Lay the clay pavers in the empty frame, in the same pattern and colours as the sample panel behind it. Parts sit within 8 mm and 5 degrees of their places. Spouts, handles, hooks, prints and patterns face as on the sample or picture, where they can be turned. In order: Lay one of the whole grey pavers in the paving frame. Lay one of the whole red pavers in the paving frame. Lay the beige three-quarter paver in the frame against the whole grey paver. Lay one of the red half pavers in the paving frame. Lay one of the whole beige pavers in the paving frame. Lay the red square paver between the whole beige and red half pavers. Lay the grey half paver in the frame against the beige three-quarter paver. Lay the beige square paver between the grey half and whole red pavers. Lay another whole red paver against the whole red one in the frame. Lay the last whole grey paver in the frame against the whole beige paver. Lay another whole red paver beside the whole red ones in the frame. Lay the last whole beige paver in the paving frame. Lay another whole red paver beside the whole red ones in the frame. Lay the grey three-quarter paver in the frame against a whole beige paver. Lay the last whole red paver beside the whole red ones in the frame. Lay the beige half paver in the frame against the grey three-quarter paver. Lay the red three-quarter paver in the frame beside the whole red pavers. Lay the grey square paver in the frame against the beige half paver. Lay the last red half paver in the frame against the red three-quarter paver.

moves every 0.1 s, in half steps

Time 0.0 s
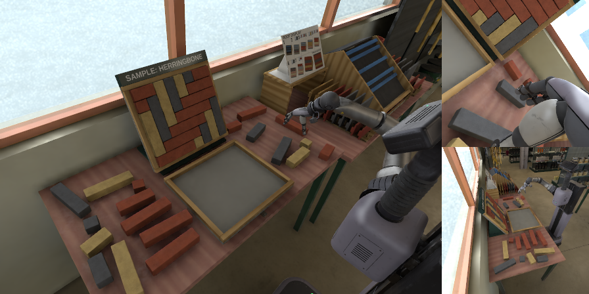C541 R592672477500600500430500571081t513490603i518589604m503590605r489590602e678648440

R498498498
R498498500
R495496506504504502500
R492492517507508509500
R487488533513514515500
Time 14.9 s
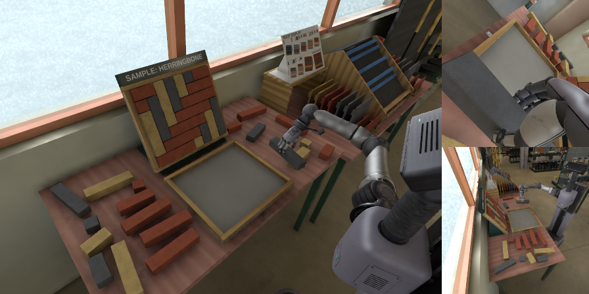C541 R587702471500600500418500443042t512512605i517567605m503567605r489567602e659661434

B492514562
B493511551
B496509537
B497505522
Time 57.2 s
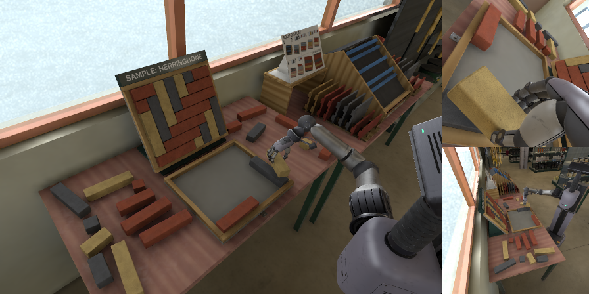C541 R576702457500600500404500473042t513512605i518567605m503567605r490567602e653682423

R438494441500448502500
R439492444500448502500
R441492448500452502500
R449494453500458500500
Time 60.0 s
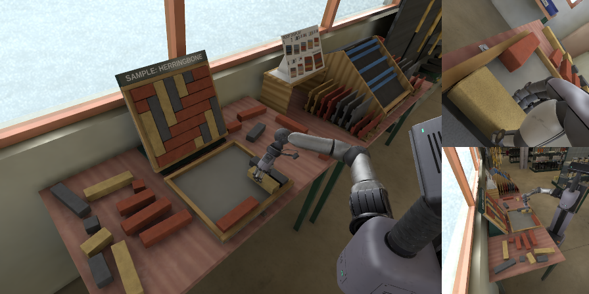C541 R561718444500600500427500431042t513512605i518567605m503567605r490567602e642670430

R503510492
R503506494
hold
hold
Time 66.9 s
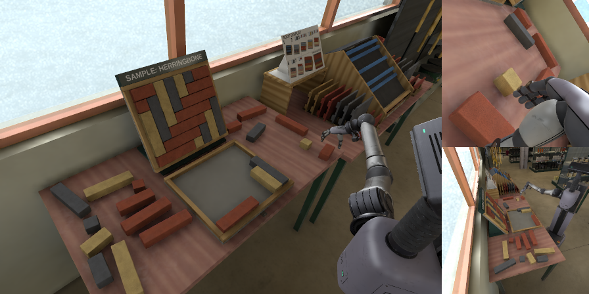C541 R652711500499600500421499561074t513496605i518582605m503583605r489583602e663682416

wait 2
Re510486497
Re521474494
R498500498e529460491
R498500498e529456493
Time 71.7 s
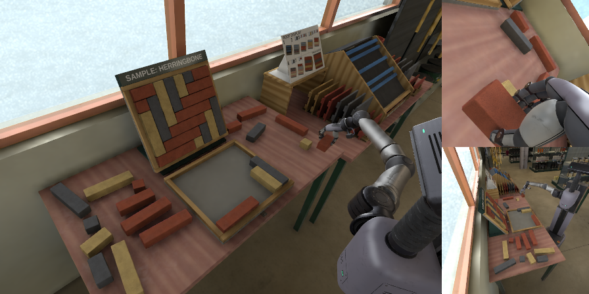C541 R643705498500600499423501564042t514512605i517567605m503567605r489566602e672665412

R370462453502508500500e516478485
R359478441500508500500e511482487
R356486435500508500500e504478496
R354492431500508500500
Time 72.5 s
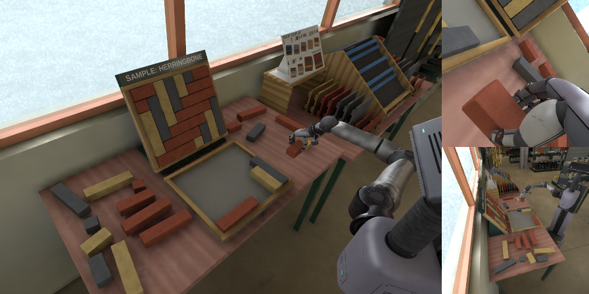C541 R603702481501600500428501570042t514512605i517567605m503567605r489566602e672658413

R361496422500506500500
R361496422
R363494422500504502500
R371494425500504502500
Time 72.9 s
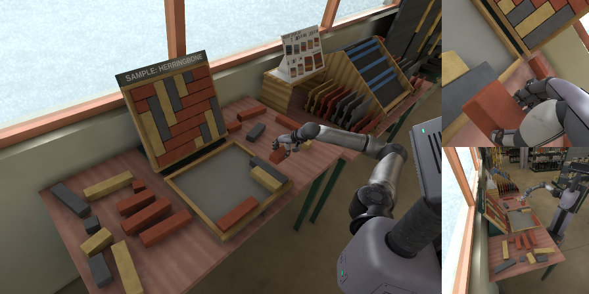C541 R579703468501600500430501572042t514512605i517567605m503567605r489566602e665656420

R382494430500504502500
R400494440
R420496452500504500500
R445494466
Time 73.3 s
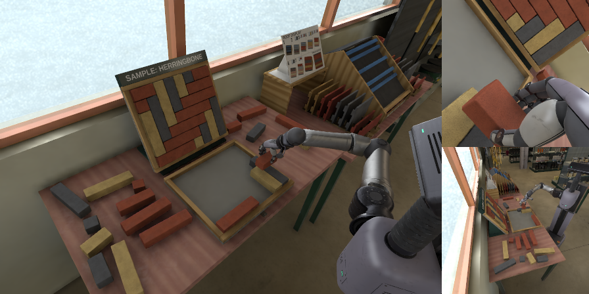C541 R563703459501600499432501573042t514512605i517567605m503567605r489566602e654657426

R466494478
Rt500539486i500477495
hold
R498494496
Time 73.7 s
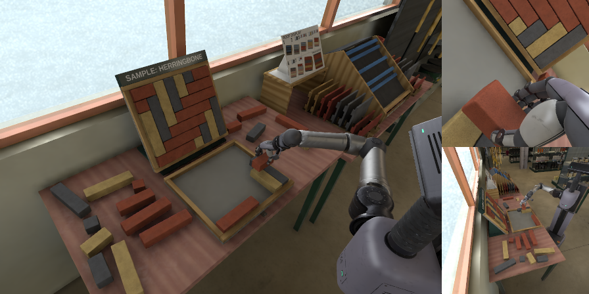C541 R560703457501600499432501573042t513512605i518567605m504567605r490566602e651657428

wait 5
R502494498
hold
hold
hold
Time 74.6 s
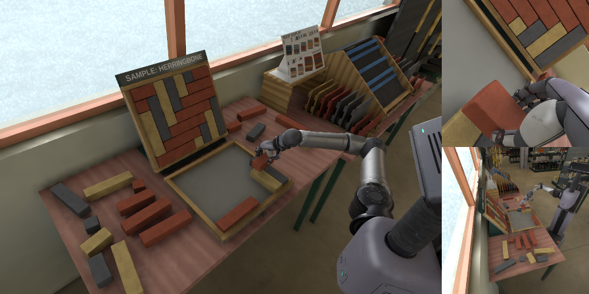C541 R560702457501600499432501573042t513512605i518567605m504567605r490567602e651657428

R500494496
B505502500
B513506500
B524511499
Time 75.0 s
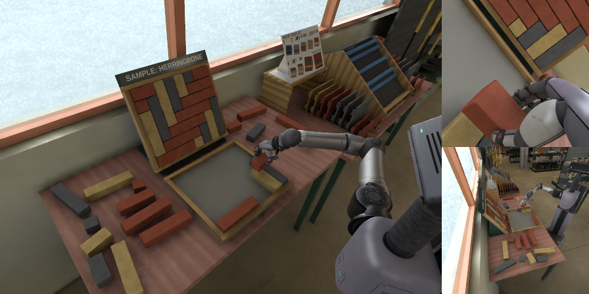C541 R559702457500600499432501573042t513512605i518567605m504567605r490567602e649657428

B533516499
B542520499
B549523500
B555525499
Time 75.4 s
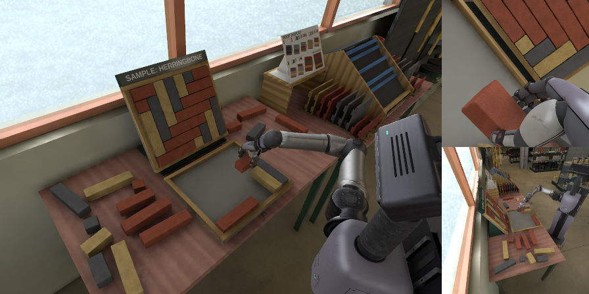C541 R538702454501600499432501574042t513512605i518567605m504567605r490567602e631657425

B559527499
B563529499
B564530499
B564530499
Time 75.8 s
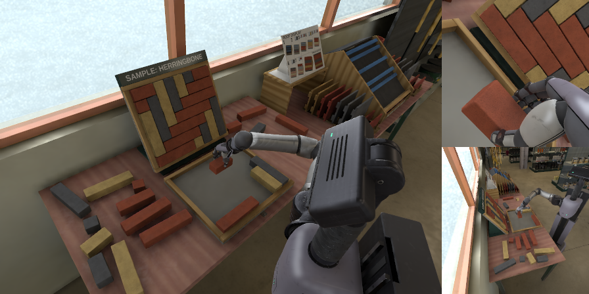C541 R509702450501600499433501574042t513512605i518567605m504567605r490567602e603657421

B562529499
B559527499
B554525499
B548522499
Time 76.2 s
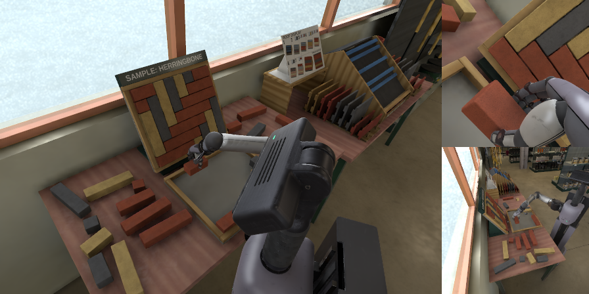C541 R483703447501600499433501574042t513512605i518567605m504567605r490567602e577657418

B541519499
B532514499
B522510499
B512506500
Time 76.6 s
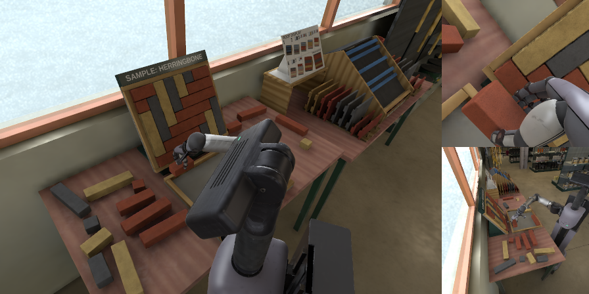C541 R470703446501600499433501574042t513512605i518567605m504567605r490567602e562657416

hold
hold
hold
Rt503539486m500486496
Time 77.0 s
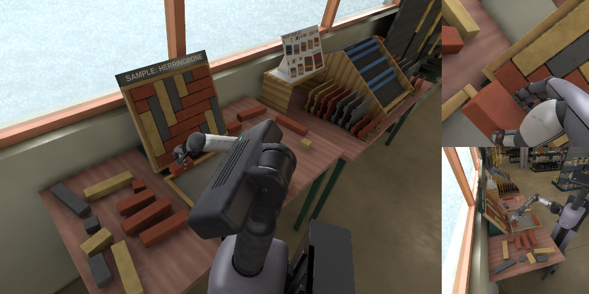C541 R470702446501600499433501574042t513512605i518567605m504567605r490567602e560657415

hold
hold
hold
hold
R508502499500496502500
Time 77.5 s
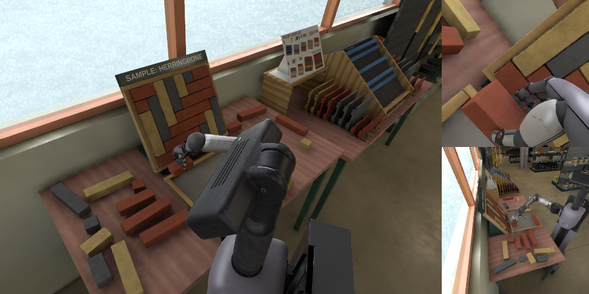C541 R470702446501600499433501574042t513512605i518567605m503567605r490567602e560657415

R514512501500494504500
R514534501500494504500
R510552501498496504500
R504560498
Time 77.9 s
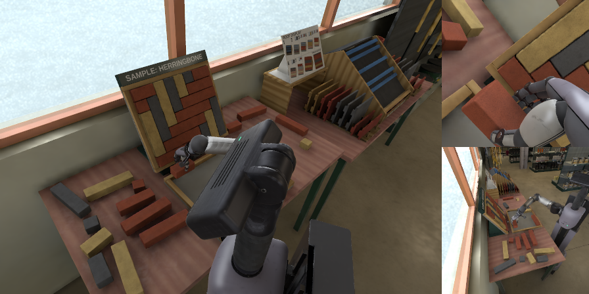C541 R472707446499600499431500572042t513512605i518567605m503567605r490567602e563657414

R502562498
R500554496
R500542498
R494528497
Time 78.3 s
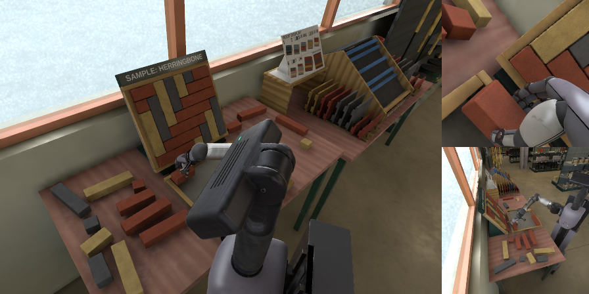C541 R472717446498600498430500572042t513512605i518567605m503567605r490567602e562658415

R490518499
R490512497
R492508497
hold
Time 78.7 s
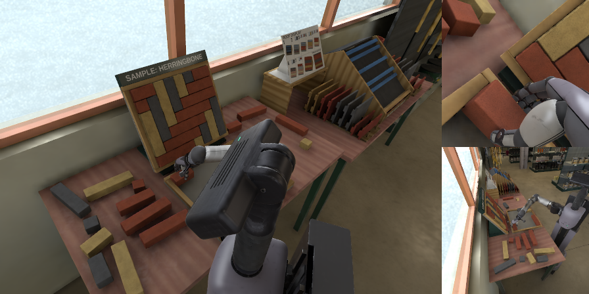C541 R471720446498600498430500572042t513512605i518567605m503567605r490567602e560658416

R498498498
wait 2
R500502498t500521496i500488498m500493498r500497500
Rt499500500i500499500m500499500r500500501
Rt500499500i500502500m500502500r500502500
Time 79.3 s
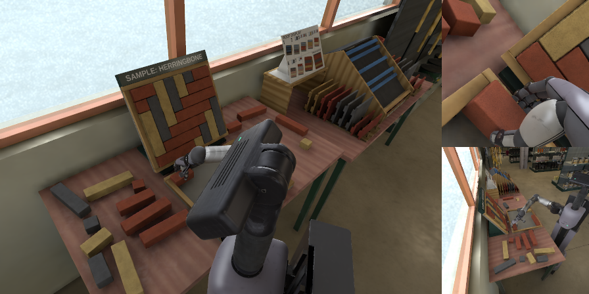C541 R470720446498600498430500572043t513511605i518567605m503567605r489567602e560658416

R500502498t500498500i500503500m500503500r500503500
Rt500498500i500504500m500504500r500504499
Rt500492499i500508500m500508500r500508500
R498492498t500486499i500515500m500518500r500514500
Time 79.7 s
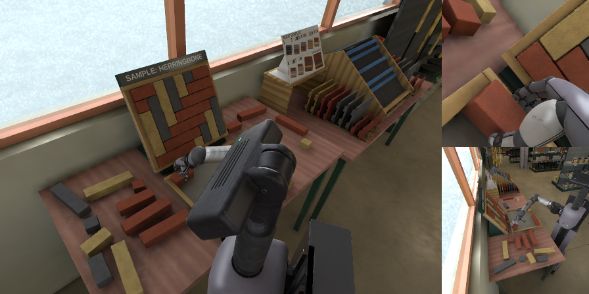C541 R471721446498600498431500572052t513507605i518572605m503570605r489572602e560658416

R498482498i500512500m500521499
R498466498t500493500i500505499m501519498r500507500
R498452498m500502500
R491448493t500501501i500499500m500493501
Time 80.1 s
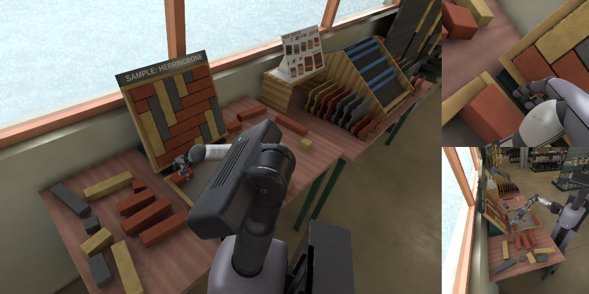C541 R470717446498600498431500572079t513495604i518582605m504591604r489583603e560658415

R477450486
R454458473502502500500t500501500
R432466461502504498500
R406474452
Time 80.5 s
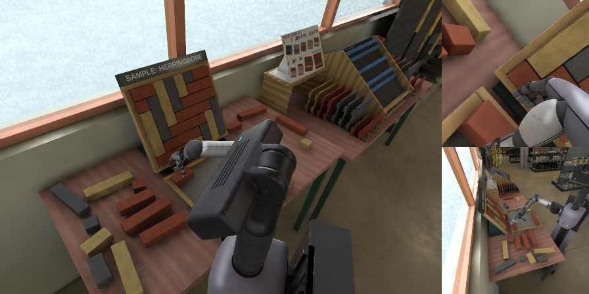C541 R465710443498600499431500572073t513496605i518582605m503583605r489583603e557658417

R389482446502506498500
R379490447
R372494451502506500500
R370496457502506500500
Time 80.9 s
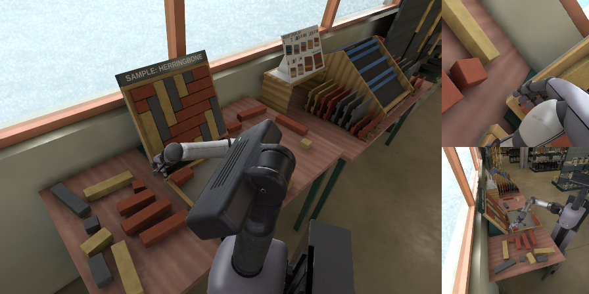C541 R447708436499600499433500574074t513496604i518582605m503583605r489583603e539660422

R367498462502506500500e361514498
R364498470502506498500
R364500478500506498500
R363502484500506500500
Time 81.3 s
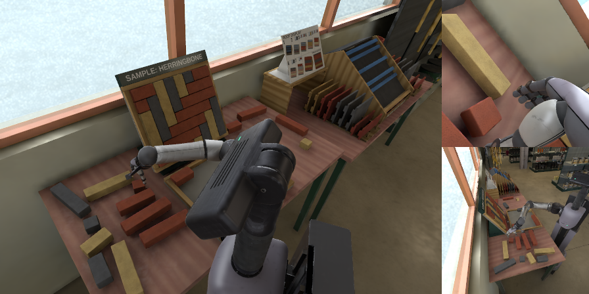C541 R426708431500600500436500577074t513496604i518582605m503583605r489583603e517661421

R366502490500506500500
R372506497502506502500
R383508504502506502500
R401510508e400514440
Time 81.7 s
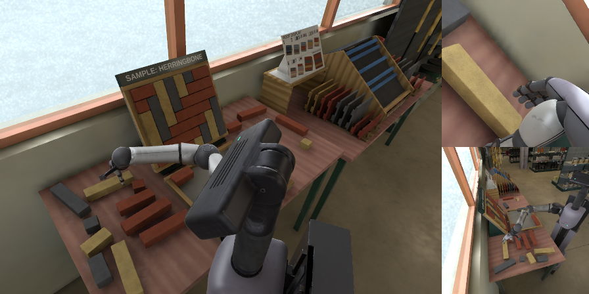C541 R406709430501600499438501579074t513496604i518582605m503583605r489583603e497662413

R421510508502504502500
R447510507
R470508503
hold
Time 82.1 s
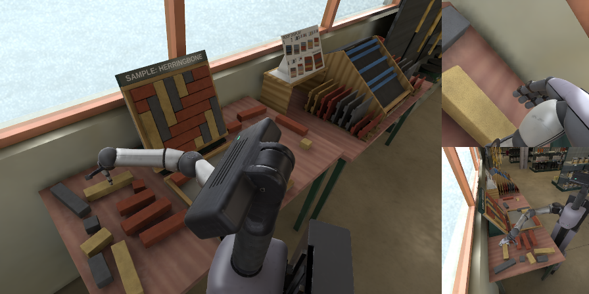C541 R395711432500600500440500580074t513496604i518582605m503583605r489583603e486664406

hold
hold
R500498498
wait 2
R500510498t500505500i500496500m500496500r500497500
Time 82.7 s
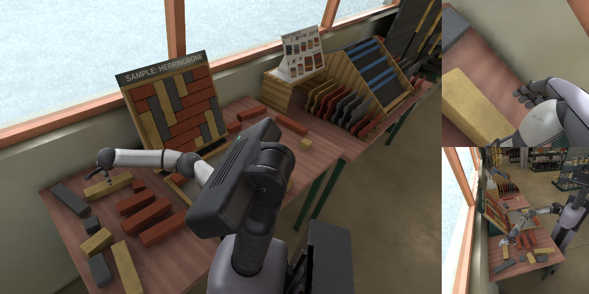C541 R395711432500600500440500580074t513496604i518582605m503583605r489583603e485664405

R500524498t500506500i500490500m500490500r500490500
R502542498t500506500i500496500m500490500
R502550500t500505500i500496500m500495500r500496500
R502550500t500505500i500498500r500498500
